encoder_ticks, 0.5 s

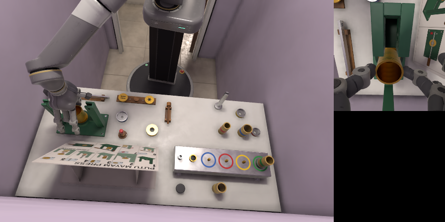R joints 8 52 -30 79 10 67 -66, 647 -287 967, 0 0 -100, 100 8 0, 43, tips 0 -35 175, 30 95 176, 0 32 177, -30 96 176. Torso joints 830. Base. Camera 951 95 1771, -43 0 -90, -17 98 8
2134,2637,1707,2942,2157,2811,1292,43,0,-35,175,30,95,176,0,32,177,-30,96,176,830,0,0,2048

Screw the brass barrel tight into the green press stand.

2130,2639,1699,2942,2166,2812,1329,44,0,-37,175,30,94,176,0,33,178,-30,95,177,829,0,0,2048
